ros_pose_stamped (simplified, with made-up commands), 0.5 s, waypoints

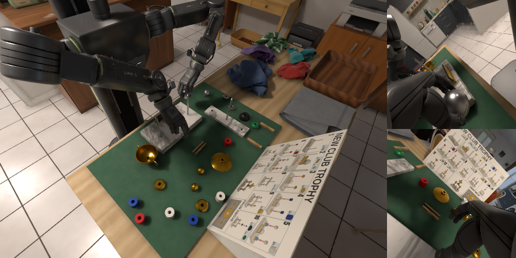R 469 -40 108, 1 -1 -100, 100 -2 1, 60, tips 12 3 104, 20 76 106, 6 75 105, -8 33 55, -18 33 50. L 339 144 105, 0 1 -100, 0 100 1, 43, tips 12 -11 104, 21 -66 105, 6 -67 105, -8 -36 47, -19 -35 43. Base. Camera 777 -321 657, -39 47 -79, 74 67 3
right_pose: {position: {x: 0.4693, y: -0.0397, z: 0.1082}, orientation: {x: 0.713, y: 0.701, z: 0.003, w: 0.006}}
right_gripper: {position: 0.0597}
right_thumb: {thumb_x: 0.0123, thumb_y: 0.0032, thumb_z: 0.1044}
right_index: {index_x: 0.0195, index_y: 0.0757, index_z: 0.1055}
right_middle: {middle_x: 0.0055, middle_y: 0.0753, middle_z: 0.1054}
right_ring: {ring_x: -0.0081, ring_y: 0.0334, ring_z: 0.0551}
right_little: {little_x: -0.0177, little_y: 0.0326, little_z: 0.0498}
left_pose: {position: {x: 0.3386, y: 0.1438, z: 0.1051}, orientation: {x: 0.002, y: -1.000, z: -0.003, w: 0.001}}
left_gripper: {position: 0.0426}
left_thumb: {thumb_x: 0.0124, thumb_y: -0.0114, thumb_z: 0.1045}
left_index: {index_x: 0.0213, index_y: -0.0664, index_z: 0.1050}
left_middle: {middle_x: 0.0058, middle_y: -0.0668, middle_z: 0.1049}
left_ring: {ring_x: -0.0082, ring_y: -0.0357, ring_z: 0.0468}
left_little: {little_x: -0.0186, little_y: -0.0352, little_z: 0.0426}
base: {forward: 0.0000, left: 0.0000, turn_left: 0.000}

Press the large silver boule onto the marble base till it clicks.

right_pose: {position: {x: 0.5983, y: -0.1074, z: 0.0987}, orientation: {x: 0.711, y: 0.703, z: 0.004, w: 0.005}}
right_gripper: {position: 0.0603}
right_thumb: {thumb_x: 0.0123, thumb_y: 0.0024, thumb_z: 0.1044}
right_index: {index_x: 0.0195, index_y: 0.0759, index_z: 0.1055}
right_middle: {middle_x: 0.0055, middle_y: 0.0755, middle_z: 0.1055}
right_ring: {ring_x: -0.0088, ring_y: 0.0334, ring_z: 0.0551}
right_little: {little_x: -0.0179, little_y: 0.0330, little_z: 0.0494}
left_pose: {position: {x: 0.3794, y: 0.0229, z: 0.1194}, orientation: {x: 0.001, y: -1.000, z: -0.001, w: 0.002}}
left_gripper: {position: 0.0276}
left_thumb: {thumb_x: 0.0180, thumb_y: -0.0593, thumb_z: 0.0832}
left_index: {index_x: 0.0177, index_y: -0.0398, index_z: 0.0972}
left_middle: {middle_x: 0.0046, middle_y: -0.0408, middle_z: 0.0950}
left_ring: {ring_x: -0.0082, ring_y: -0.0359, ring_z: 0.0465}
left_little: {little_x: -0.0183, little_y: -0.0352, little_z: 0.0426}
base: {forward: -0.0001, left: 0.0001, turn_left: 0.000}
